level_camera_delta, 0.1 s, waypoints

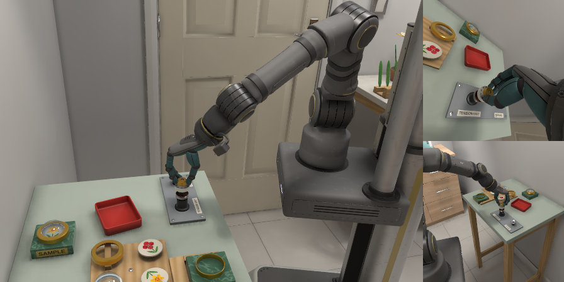R -46 464 728, 0 100 1, -97 0 24, 13, tips 13 25 104, 17 53 105, 3 49 104. Base. Camera 1368, 2 45 89, 100 -4 0

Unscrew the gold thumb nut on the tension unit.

R500500500500451499487t501514496i500490496m500497498 B500501500
